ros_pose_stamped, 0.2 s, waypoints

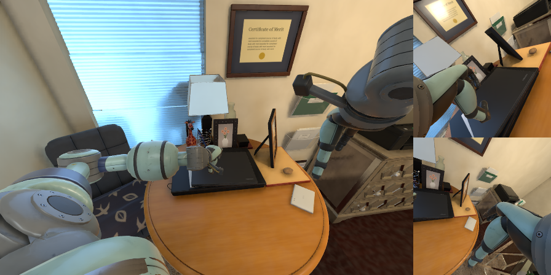R 452 18 1201, 0 0 -100, 100 0 0, 96, tips 15 -12 123, 21 106 124, 4 106 125, -13 107 122. L 524 328 943, 28 7 -96, -93 -21 -29, 23, tips 16 -20 107, 17 -74 107, 6 -44 73, -10 -41 65. Camera 103 54 1419, 66 51 -56, 61 -79 0
right_pose: {position: {x: 0.4523, y: 0.0180, z: 1.2008}, orientation: {x: -0.707, y: -0.707, z: 0.001, w: 0.001}}
right_gripper: {position: 0.0960}
right_thumb: {thumb_x: 0.0149, thumb_y: -0.0120, thumb_z: 0.1231}
right_index: {index_x: 0.0211, index_y: 0.1056, index_z: 0.1242}
right_middle: {middle_x: 0.0039, middle_y: 0.1063, middle_z: 0.1253}
right_ring: {ring_x: -0.0126, ring_y: 0.1067, ring_z: 0.1216}
left_pose: {position: {x: 0.5239, y: 0.3281, z: 0.9426}, orientation: {x: -0.773, y: 0.617, z: -0.087, w: 0.118}}
left_gripper: {position: 0.0233}
left_thumb: {thumb_x: 0.0162, thumb_y: -0.0203, thumb_z: 0.1069}
left_index: {index_x: 0.0166, index_y: -0.0736, index_z: 0.1070}
left_middle: {middle_x: 0.0061, middle_y: -0.0435, middle_z: 0.0732}
left_ring: {ring_x: -0.0101, ring_y: -0.0405, ring_z: 0.0649}

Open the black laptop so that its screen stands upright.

right_pose: {position: {x: 0.4522, y: 0.0179, z: 1.2009}, orientation: {x: -0.707, y: -0.707, z: 0.000, w: 0.000}}
left_pose: {position: {x: 0.5364, y: 0.2950, z: 0.9051}, orientation: {x: -0.780, y: 0.600, z: -0.104, w: 0.141}}
left_gripper: {position: 0.0285}
left_thumb: {thumb_x: 0.0158, thumb_y: -0.0163, thumb_z: 0.1063}
left_index: {index_x: 0.0163, index_y: -0.0772, index_z: 0.1072}
left_middle: {middle_x: 0.0061, middle_y: -0.0435, middle_z: 0.0738}
left_ring: {ring_x: -0.0101, ring_y: -0.0407, ring_z: 0.0657}
